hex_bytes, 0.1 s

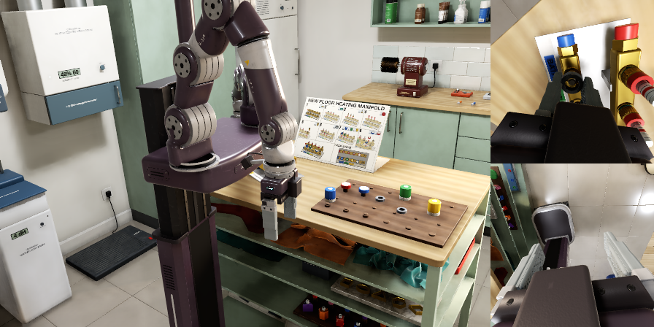R 52 489 856, 0 100 0, -48 0 -88, 94. L -53 651 1943, -1 100 7, 99 0 13, 32. Base. Camera 759, -2 37 93, 100 6 0

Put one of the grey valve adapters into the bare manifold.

8008008008008008000007FE803814800800800C2E800800800
